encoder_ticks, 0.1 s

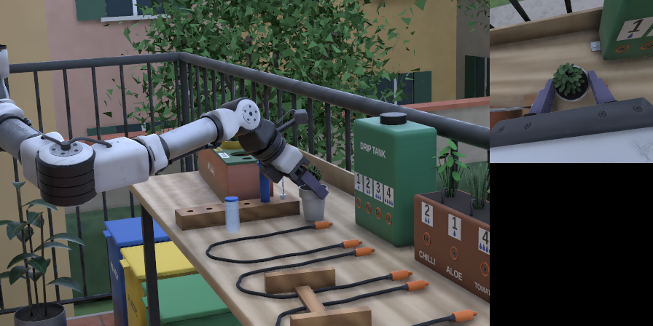R joints 71 76 -85 103 -119 57 25, 864 -138 66, 68 13 -72, 17 -98 -1, 56. Torso joints 641. Base. Camera 341 -1628 467, 24 95 -21, 96 -26 -5
2857,2910,1080,3224,689,2695,2330,56,641,0,0,2048

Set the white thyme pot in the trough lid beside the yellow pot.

2854,2927,1097,3226,709,2709,2329,52,641,0,0,2048
